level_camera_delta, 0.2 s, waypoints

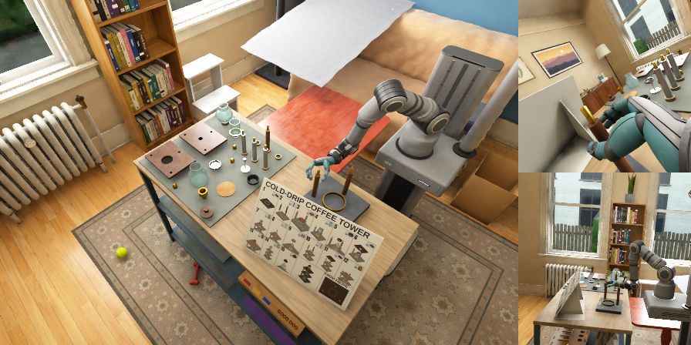R 220 922 775, -26 22 -94, -96 0 26, 34, tips 13 16 104, 18 62 105, 4 62 105. Base. Camera 1063, -1 75 66, 100 1 0

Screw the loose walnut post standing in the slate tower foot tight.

R500500501500494500501t500500500i500501500m500500500
